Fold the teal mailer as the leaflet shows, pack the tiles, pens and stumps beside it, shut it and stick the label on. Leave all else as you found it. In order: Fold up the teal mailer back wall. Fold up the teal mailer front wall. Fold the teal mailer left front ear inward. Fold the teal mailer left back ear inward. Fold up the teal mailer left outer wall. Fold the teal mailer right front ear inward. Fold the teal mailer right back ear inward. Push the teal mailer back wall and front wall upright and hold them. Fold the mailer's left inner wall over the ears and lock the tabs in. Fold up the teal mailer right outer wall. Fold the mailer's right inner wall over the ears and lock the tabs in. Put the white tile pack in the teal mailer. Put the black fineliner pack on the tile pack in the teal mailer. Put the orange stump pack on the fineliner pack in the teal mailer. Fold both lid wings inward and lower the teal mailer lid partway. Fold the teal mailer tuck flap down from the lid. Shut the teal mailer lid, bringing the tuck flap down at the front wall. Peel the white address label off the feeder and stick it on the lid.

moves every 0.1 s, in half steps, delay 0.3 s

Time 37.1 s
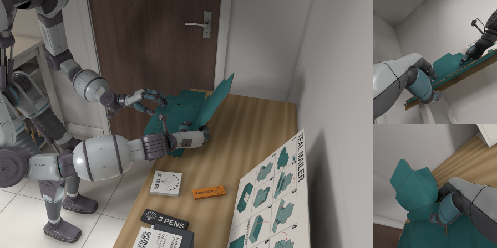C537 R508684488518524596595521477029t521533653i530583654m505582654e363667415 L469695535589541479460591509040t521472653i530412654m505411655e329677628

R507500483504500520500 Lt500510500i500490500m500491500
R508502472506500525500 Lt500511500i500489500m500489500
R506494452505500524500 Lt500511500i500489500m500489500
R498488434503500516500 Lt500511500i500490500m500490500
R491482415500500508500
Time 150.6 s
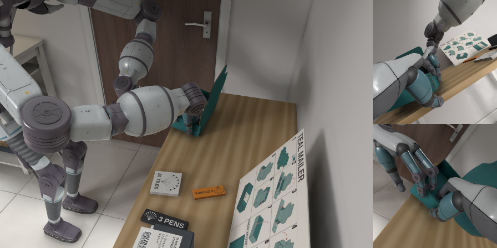C537 R504688488500600500526500596003t526547653i530571654m506568652e408619403 L479686498559570460436571530076t521488653i530396655m505387654e450620631

L499504490462506512500m507515500e486516509
L498502488460506514500i495495499m507516500e486518509
L498500488462506514500i495494499m508517501e486518509
L496496489463506516500i494493499m508519500e485518507
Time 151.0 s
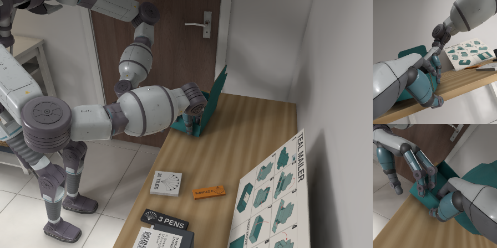C537 R504689488501600500526500596003t526547653i530571654m506568652e408619403 L479687497557563447433573516075t521488653i530398655m504388654e447623633

L498494488461506516500i494492499m508520500e487514506
L498494488461506516500m508521499e489514504
L496494487463506516500i493490498m509522499e488514502
L496492487464506517500m509524498e488514502
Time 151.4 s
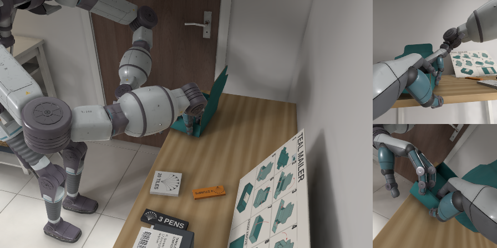C537 R505689488501600500527500596003t526547653i530572654m506568652e408619403 L479686496551551431426567494074t521488653i531399655m504389654e443629634

L496490489465508515500i492489498m509525498e490512503
L497488490469508514500i492488498m509526497e492510502
Rt502525490i499489496m500492497 L499488498476504511500i500501500e493506504
L500484500483502507500i502504501m502505499e492504507
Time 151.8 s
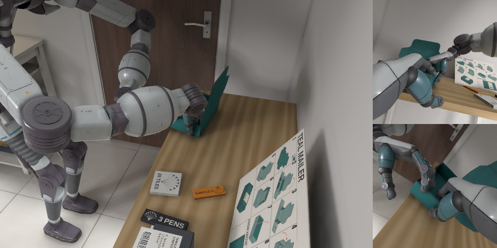C537 R505690487501600500527500596004t523546653i530569653m506571653e408619403 L478684494546538420419554479070t521488653i527392654m510404654e441633634

L501482502490502503500i503505501m501501500e487506512
L503486501m500496501e485508513
L501492502m499495502e485508511
Rt504525490i500488495 Li500502500m499492502e492506507
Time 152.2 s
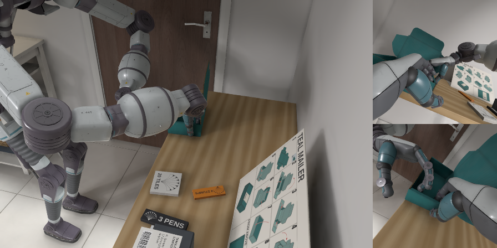C537 R505690487501600500526500597004t523546653i529570654m505571653e408619403 L478680494544530415416547473064t521488653i530393654m511413652e439634635

Lm500490502
Lm498489500
Lm496491500
L501500502
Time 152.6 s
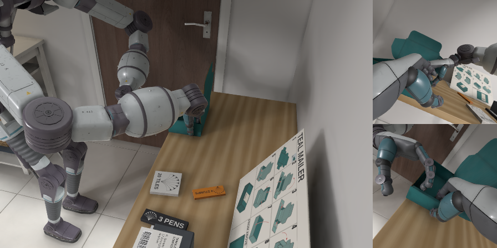C537 R505690488500600500526500597004t524547653i529571654m505571653e409619403 L478679494543530415416547473068t521488653i530396654m510404655e437635637

L499492502502500501500
L498482507507502502500t500497500i499502500m499502500
L496470514515506502500t500494500i499505500m500505500
Rt503518493i500490496m501493497 L494464523524510503500t500494500i500505500m500505500
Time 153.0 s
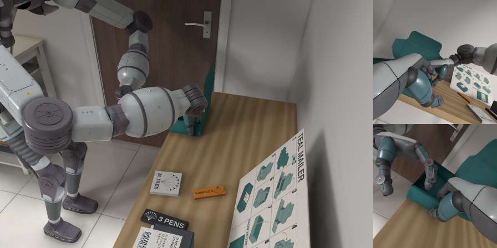C537 R505690488500600500526499597004t524547653i529571654m505571653e409619403 L478678495543530415416547474072t521488653i530396654m506396655e437635638

Rt501506498i500497499m500498499 L497464530530512503500t500495500i500505500m500505500e511426549
Rt500499500i500501500m500501500 L500470534533514505500t500498500i500502500m500501500e510418551
L502474535535516504500t500490499i500507499m500504499e507416550
Ri500501500m500501500 L501476537537516503500t500499500i500502500m500502500e502418547
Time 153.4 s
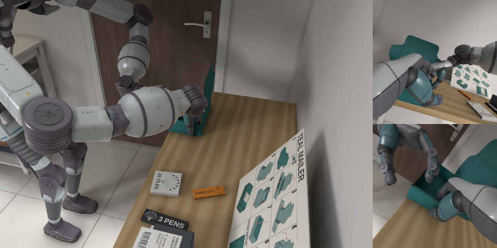C537 R505690488501600500526499597004t524546653i530571654m506571653e409619403 L477672499538544418414548486061t521482653i530401654m506401655e438625645

Rt500499500m500501500 L501476537539516505500t500495500i500504500m500503500e501418544
R500502500t500497500i500503500m500503500 L501476537539516505500t500504501i500498501m500500501e503416537
R498496501t499491500i500507500m500507500 L500478535537516505500e503416530
R496486501t498488500i500512500m500511501 L503478537537516503500t500503500i500498500m500499500e503418524
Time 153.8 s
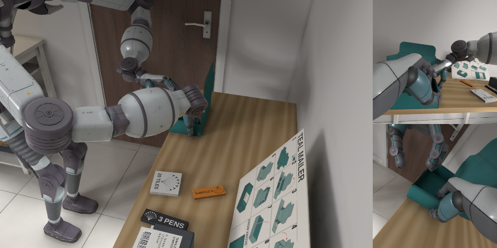C537 R505690488500600500526500596008t524545653i530573654m505573653e409619403 L476668507528564429412547508053t521478653i530405654m506404654e439608655

R494466502t498491500i500508500m500508501 L505478538537514503500e502418520
R490456501i500503500m500503501 L509484543539514505500
R485436498 L514482546539516505500
R476434489t500498500i500501500m500501500 L518488553539516505500
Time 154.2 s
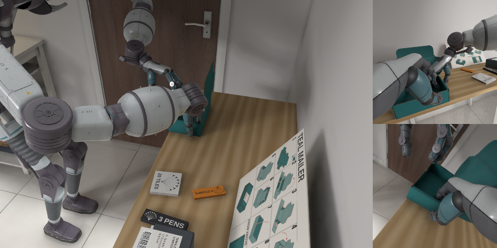C537 R504688488500600500526500596029t522534653i530583654m505583654e408618402 L476665515519582446413540529056t521480653i530404655m506404655e439591660

R463438468500498500500t500494500i500505500m500505500 L523490554537514505500e500418508
R452448446500496500500t500491500i500509500m500509500e459470441 L525490555537514505500e502420501
R445466423501494502500t500489500i500510500m501511500e445474435 L525490555539516505500e497438505
R446480408501494502500t500489500i500511500m501511500e436482440 L526490557537518503500e487462512
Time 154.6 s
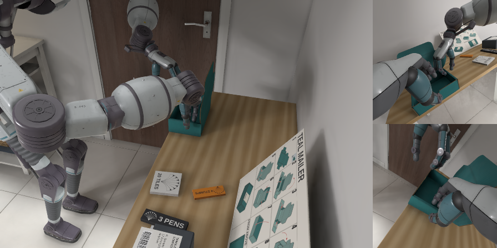C537 R499674486500600500526500597033t522531653i530585654m505585654e405612396 L480662527512594467416527547056t521480653i530404655m506403655e439575663

R458494398501494502500t500489500i500511500m500511500e435488447 L528488563530522501500e472480525
R468508395501494502500t500489500i500511500m500511500e440492456 L530488570523526499500e461490535
R478520394501494502500t500489500i500511500m500511500e450498465 L534488577514532498500
R486518393501494502500t500488500i500511500m500511500e456496472 L537484579508536498500
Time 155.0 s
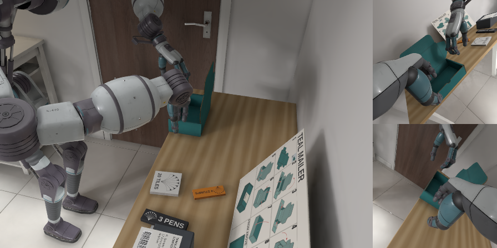C537 R490668470501600500523500597057t522520653i530597654m506597654e396609386 L484660538508599487422514561056t521480653i530404655m506403655e437567665

R488518401499494502500t500488500i500511500m500511500 L534486571503534497500
R490518413t500488500i500511500m500511500 L531486561501530498500
R492516421500496500500t500489500i500510500m500510500 L531488560501526498500
R490518421500496500500i500507500m500507500 L529488560503526497500e474504516
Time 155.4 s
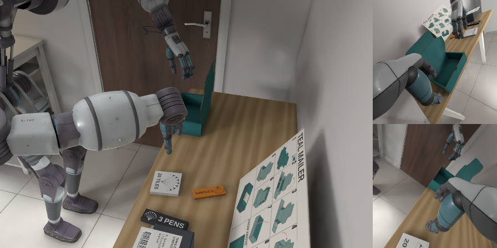C537 R485672446500600501518499598089t521504653i530613654m506613655e383608377 L491657555508599494441510580056t521480653i530404655m506403655e426562674

R491516423498496501500 L526490559504528499500e471524521
R491514431498496501500 L522490552502526499500e476532518
R493512444 L519494542500520500500e481528514
R496508461 L515494527499514498500e490518507
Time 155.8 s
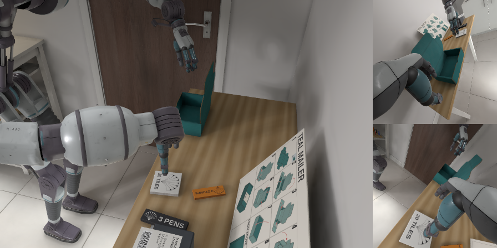C537 R483675432500600501515499599110t521493653i530623654m506623655e378608375 L497655566510599493455510589056t521480653i530404655m506403655e421561678

Le495506504
R499502496 L501500502502502499500
hold
hold
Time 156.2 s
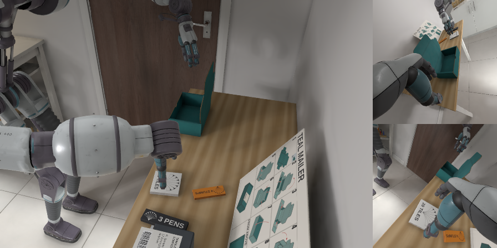C537 R482677421500600501514499599110t521493653i530623654m506623655e375608373 L501653573510599492467511594056t521480653i530404655m506403655e416566681

hold
hold
R498498501
R496498501
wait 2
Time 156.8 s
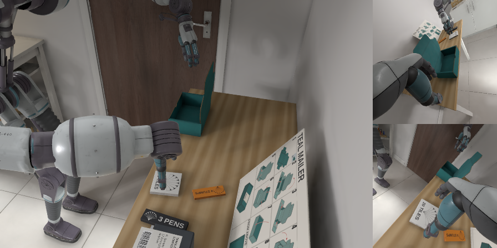C537 R481677421500600500514500599110t521493653i530623654m506623655e375608373 L501653573510599493467510594056t521480653i530404655m506403655e417566681

hold
R500512500501498502500
R498524501t500502500i500498500m500499500e506502505
R497540503500498500500t500504501i500497501
R497548503t500508501i500495501m500498500
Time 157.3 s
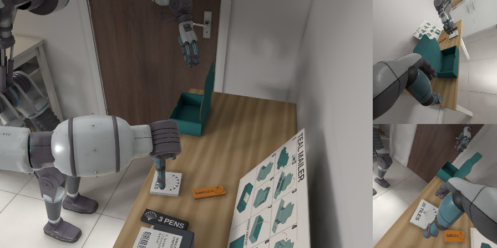C537 R481677421500600500514500599110t521493653i530623654m506623655e375608373 L501653573510599493467510594056t521480653i530404655m506403655e417566681

R497556503500498500500t500501500i500499500m500500499
R500548500m500499500
R500536500t500496499
R500524500i500501500
